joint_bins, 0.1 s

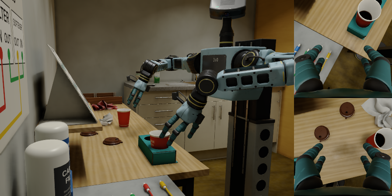R joints 62 89 -66 138 62 -75 156, 421 -319 185, 44 -10 -89, -22 -97 0, 95, tips 19 -56 131, 19 56 131, -19 55 131, -19 -56 131. L joints 23 91 -34 129 -82 53 -119, 401 247 161, 24 -44 -86, -88 -47 0, 99, tips 18 58 131, 19 -58 131, -19 -58 131, -19 58 131. Torso joints 676. Base. Camera 751 1012 415, -30 -94 -15, -95 30 1

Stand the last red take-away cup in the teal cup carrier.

133 139 121 124 130 134 129 220 128 128 128 128 128 128 128 128 128 128 128 128 128 128 128 128 128 128 128 227 128 128 128 128 128 128 128 128 128 128 128 128 128 128 128 128
